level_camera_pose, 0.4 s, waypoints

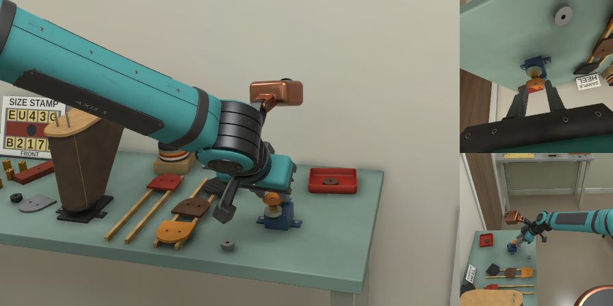R 42 451 862, 28 72 63, -91 0 41, 33. Camera 534, -3 40 92, 100 7 0
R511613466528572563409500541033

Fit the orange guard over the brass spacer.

R510614466528572563409500541023
